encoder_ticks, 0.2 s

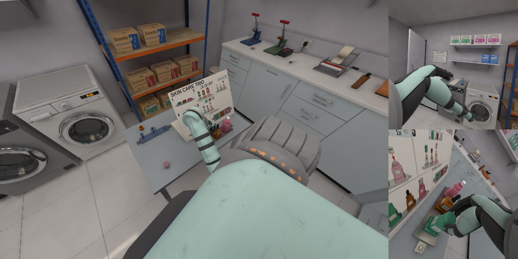R joints 2 0 19 119 22 -153 136, 270 -430 95, 0 0 -100, -35 -93 0, 24, tips 11 22 104, 20 59 105, 5 57 105. L joints -46 55 69 130 117 -44 49, 284 454 470, 65 -61 -46, -76 -51 -40, 81, tips 13 10 103, 18 -89 104, 3 -89 105. Torso joints 411. Base. Head -49 51. Camera 44 -56 657, 41 -47 -78, -75 -66 1
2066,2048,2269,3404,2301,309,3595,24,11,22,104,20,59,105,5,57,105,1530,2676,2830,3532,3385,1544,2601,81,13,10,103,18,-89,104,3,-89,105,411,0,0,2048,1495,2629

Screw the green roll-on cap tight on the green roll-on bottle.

2070,2047,2267,3401,2297,308,3599,26,11,19,104,20,60,105,5,58,105,1531,2677,2829,3531,3385,1544,2600,81,13,10,103,18,-89,104,3,-89,105,411,0,0,2048,1496,2629
